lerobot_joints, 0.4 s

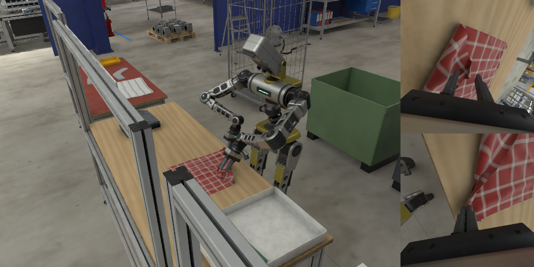R joints 54 42 -110 132 -160 85 19, 265 -139 825, 34 -4 -94, 93 -10 34, 2. L joints 72 20 -116 108 -160 73 17, 434 33 853, 64 -7 -77, 76 -8 64, 37. Torso joints 481. Base. Camera 1315 1222 1977, -45 -73 -51, -83 55 -6
{"right_j1.pos": 53.6, "right_j2.pos": 42.4, "right_j3.pos": -110.4, "right_j4.pos": 132.3, "right_j5.pos": -160.3, "right_j6.pos": 85.2, "right_j7.pos": 19.4, "right_grip.pos": 2, "left_j1.pos": 72.0, "left_j2.pos": 19.9, "left_j3.pos": -116.4, "left_j4.pos": 107.6, "left_j5.pos": -160.4, "left_j6.pos": 72.9, "left_j7.pos": 16.9, "left_grip.pos": 33, "t1.pos": 481.1, "forward.pos": 0.0, "left.pos": 0.0, "turn_left.pos": 0.0}

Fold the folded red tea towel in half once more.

{"right_j1.pos": 53.6, "right_j2.pos": 42.4, "right_j3.pos": -110.4, "right_j4.pos": 132.3, "right_j5.pos": -160.2, "right_j6.pos": 85.2, "right_j7.pos": 19.4, "right_grip.pos": 3, "left_j1.pos": 71.9, "left_j2.pos": 19.4, "left_j3.pos": -116.2, "left_j4.pos": 106.4, "left_j5.pos": -160.3, "left_j6.pos": 72.5, "left_j7.pos": 16.7, "left_grip.pos": 31, "t1.pos": 481.1, "forward.pos": 0.0, "left.pos": 0.0, "turn_left.pos": 0.0}
